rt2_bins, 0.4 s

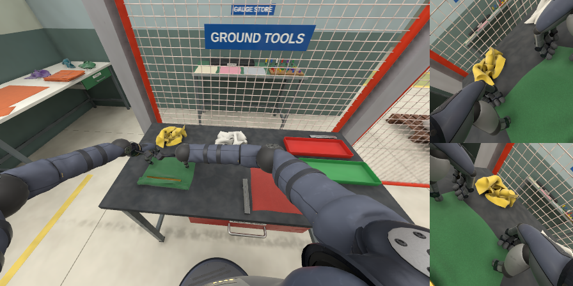R 613 0 868, 0 0 -100, 99 -12 0, 30, tips 15 24 124, 21 69 125, 4 70 125, -12 70 121, -28 71 109. L 682 171 868, 0 0 -100, -85 52 0, 30, tips 15 -24 124, 21 -69 125, 4 -69 125, -12 -70 121, -27 -72 109. Base. Head -15 45. Camera 129 -21 1479, 68 -18 -71, -26 -97 0

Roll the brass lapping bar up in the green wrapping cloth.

0 128 128 125 128 128 128 174 128 128 128 128 128 128 128 128 128 128 128 128 128 128 128 127 128 125 128 128 128 175 128 128 128 128 128 128 128 128 128 128 128 128 128 128 128 128 128 128 128 128
